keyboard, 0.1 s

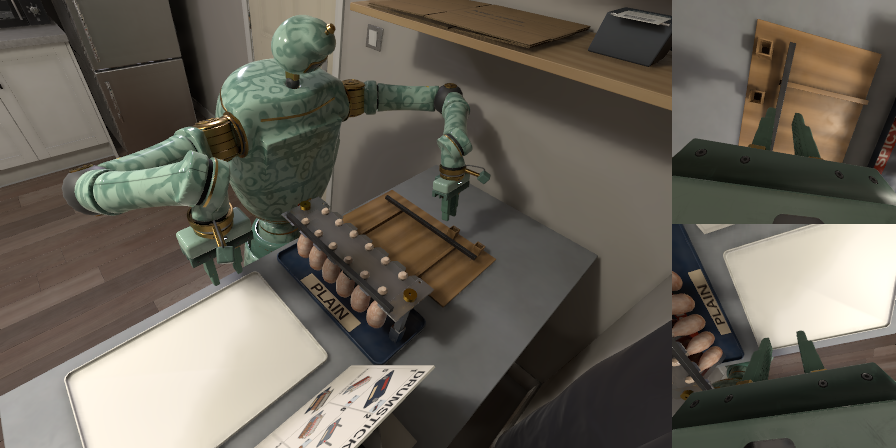R -177 510 402, 0 100 0, -76 0 -65, 36. L 370 633 743, 16 97 -20, -76 0 -65, 25. Base. Camera 754, 4 68 73, 100 -6 0

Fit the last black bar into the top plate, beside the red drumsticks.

-
